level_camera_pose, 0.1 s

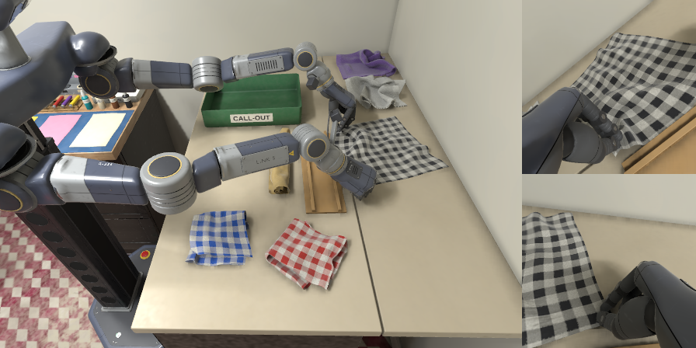R 212 627 588, 14 91 39, 91 4 -42, 0, tips 16 39 125, 17 53 125, 7 43 72, -10 40 65, -21 39 59. L 201 601 811, -2 99 -12, -98 0 19, 0, tips 15 -41 125, 23 -46 124, 6 -52 126, -10 -43 56, -22 -42 51. Base. Camera 641, -5 70 72, 100 7 0
R553657397514591539591504458000t500500500i500500500m500500500r500500500l500500500 L550650453498599488402500519000t500500500i500500500m500500500r500500500l500500500 B500500500

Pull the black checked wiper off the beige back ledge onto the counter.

R553657395513592537591504459000t498500500 L550650451t502481493i498507497m500509496
